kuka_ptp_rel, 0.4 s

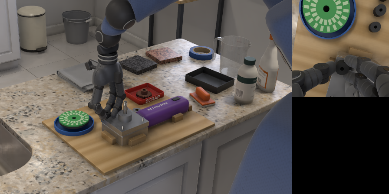R joints 134 9 -126 106 -51 34 -96, 703 60 1006, 0 1 -100, 18 -98 -1, 11, tips 0 -18 176, 15 16 177, -15 16 178. Torso joints 566. Base. Camera -369 880 1784, 65 -60 -47, -66 -75 4

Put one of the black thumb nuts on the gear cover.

PTP_REL {A1 0.25, A2 -0.01, A3 0.00, A4 -0.11, A5 0.08, A6 0.24, A7 -0.90}
GRIP(13.0)
SET_thumb({thumb_x 0.0, thumb_y -9.2, thumb_z 3.1})
SET_index({index_x 0.0, index_y 7.5, index_z 2.1})
SET_middle({middle_x 0.0, middle_y 9.1, middle_z 2.7})
